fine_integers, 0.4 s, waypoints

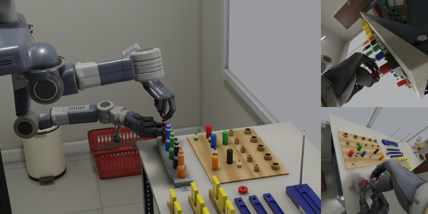R 508 -104 123, 0 0 -100, 49 -87 0, 6, tips 17 37 123, 23 56 124, 7 61 126, -10 43 56, -22 42 51. L 499 -106 70, 93 -36 -5, 36 93 0, 13, tips 14 -31 124, 23 -58 125, 6 -59 126, -10 -42 56, -22 -42 51. Base. Camera -190 -1640 905, 37 83 -41, 91 -42 -4
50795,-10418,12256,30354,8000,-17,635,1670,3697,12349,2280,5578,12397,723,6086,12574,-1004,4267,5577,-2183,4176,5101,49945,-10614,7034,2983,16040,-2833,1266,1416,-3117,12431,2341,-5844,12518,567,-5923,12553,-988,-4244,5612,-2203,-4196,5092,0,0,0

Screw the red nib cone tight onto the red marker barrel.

50807,-10451,12343,31246,2919,-15,0,1623,4810,11999,2296,5349,12313,621,5102,12179,-1020,4286,5534,-2144,4180,5119,50123,-10361,7066,2916,16028,-2797,0,1644,-4841,11893,2152,-4695,12057,582,-5048,12206,-997,-4267,5605,-2135,-4115,5174,11,2,1
